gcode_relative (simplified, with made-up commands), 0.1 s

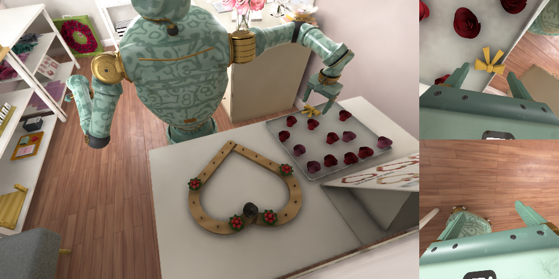R -88 -485 698, -17 -6 -98, -93 -32 19, 110. L 290 523 829, -2 -1 -100, -92 -40 2, 84. Base. Camera 833 1 1398, -63 8 -77, 20 98 -6

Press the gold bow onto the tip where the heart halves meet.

T2 G91 G1 X-0.3 Y0.2 Z-6.3
